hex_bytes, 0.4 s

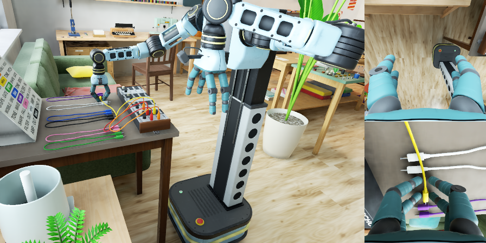R -397 510 1199, 0 100 -2, -93 -1 -36, 11, tips 19 -13 131, 19 14 131, -19 15 131, -19 -16 131. L 82 233 598, 0 100 0, -43 0 90, 112, tips 19 66 131, 19 -66 131, -19 -66 131, -19 66 131. Base. Camera 525, 4 46 89, 100 -8 0

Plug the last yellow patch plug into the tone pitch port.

8077FE805800800800FFF8008538018007BF8008007EF7FF8008008007FE7F6803800800800000800800800800800800800800800800800800800800800
